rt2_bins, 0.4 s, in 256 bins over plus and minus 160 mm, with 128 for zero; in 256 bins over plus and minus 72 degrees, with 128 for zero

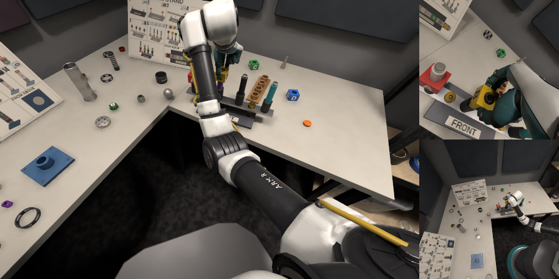R 630 -249 185, 0 0 -100, 78 -63 0, 37, tips 16 20 124, 24 72 125, 7 72 125, -10 42 56, -22 41 51. Base. Head -18 48. Camera 121 -27 542, 55 -21 -81, -31 -95 3

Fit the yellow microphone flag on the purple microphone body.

0 128 128 105 128 128 128 197 128 128 128 128 128 128 128 128 128 128 128 128 128 128 128 128 128 128 128 128
